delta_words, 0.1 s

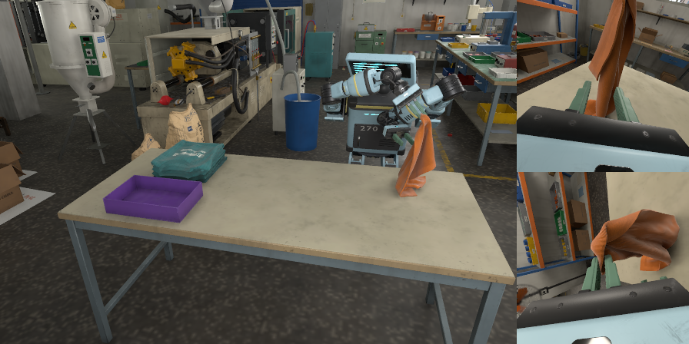R 657 451 1458, 55 70 -46, -76 65 9, 10. L 648 604 1551, 15 20 -97, -99 0 -15, 41. Base. Camera 788, -1 43 90, 100 3 0

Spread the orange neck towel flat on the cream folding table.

R right 0 tipaway 0 close 3 L right 5 down 3 near 14 ccw 7 B500500500
